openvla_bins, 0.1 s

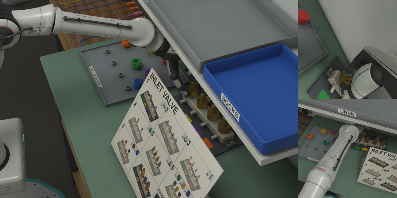R 148 -37 1610, 28 89 36, 82 -42 38, 16, tips 20 40 176, 22 91 178, 9 62 96, -14 57 86, -29 57 77. Base. Camera 1130, -3 -74 -68

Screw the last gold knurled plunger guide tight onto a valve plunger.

128 128 128 127 144 142 1 128 128 128 128 128 128 128 128 127 129 128 127 128 128 127 128 128 128
